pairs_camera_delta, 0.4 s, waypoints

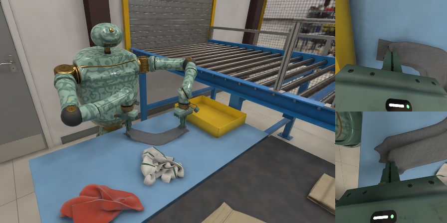R -228 98 1110, -3 89 45, 95 17 -28, 2. L 92 82 1150, -2 88 47, -78 28 -56, 3. Base. Camera 655, 3 -89 -46

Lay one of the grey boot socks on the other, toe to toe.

R: position x=-1 y=+1 z=+2 rotation rx=+0.2 ry=+0.5 rz=+0.2 grip=-2 | L: position x=+0 y=+0 z=-1 rotation rx=+0.0 ry=-0.9 rz=-0.2 grip=-3 | base forward=+0 left=+0 turn_left=+0.0
